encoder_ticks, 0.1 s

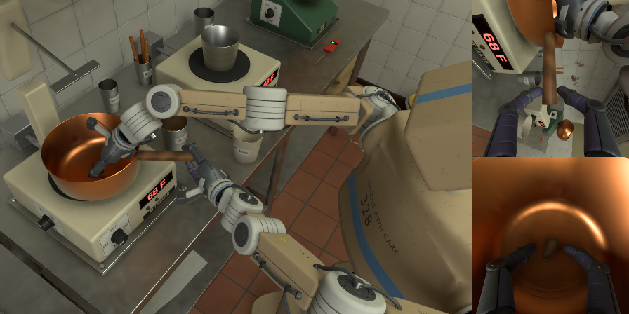R joints 110 -11 127 38 42 31 -17, 686 -339 160, 52 -25 -82, -49 -87 -4, 45, tips 0 -31 146, 0 30 146. L joints 110 -15 -119 70 4 -7 -57, 471 -267 240, 34 -90 -27, 13 -25 96, 23, tips 0 19 146, 0 -20 147. Torso joints 470. Camera 526 345 961, -17 -63 -76, -98 19 7
3296,1922,3493,2477,2526,2400,1853,45,0,-31,146,0,30,146,3296,1883,694,2845,2097,1964,1398,23,0,19,146,0,-20,147,470

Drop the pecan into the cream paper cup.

3272,1941,3487,2431,2528,2406,1870,46,0,-32,146,0,30,146,3296,1884,694,2846,2098,1964,1398,6,0,14,146,0,-19,147,470
